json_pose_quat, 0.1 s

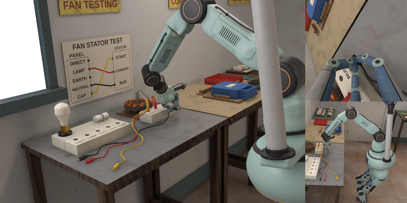R 511 -138 55, 1 -67 -74, -9 74 -67, 1, tips 0 -6 142, 10 2 144, -9 2 143. Base. Camera -407 1021 517, 65 -71 -28, -74 -67 -5
{"arm": {"position": [0.511, -0.138, 0.055], "rotation": [0.011, 0.043, -0.932, 0.360], "gripper": 0.001, "thumb": [0.000, -0.006, 0.142], "index": [0.010, 0.002, 0.144], "middle": [-0.009, 0.002, 0.143]}, "base": [0.000, 0.000, 0.000]}

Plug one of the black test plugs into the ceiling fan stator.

{"arm": {"position": [0.514, -0.138, 0.064], "rotation": [0.067, -0.007, -0.941, 0.333], "gripper": 0.007, "thumb": [0.000, 0.005, 0.136], "index": [-0.013, -0.007, 0.129], "middle": [0.013, -0.006, 0.128]}}
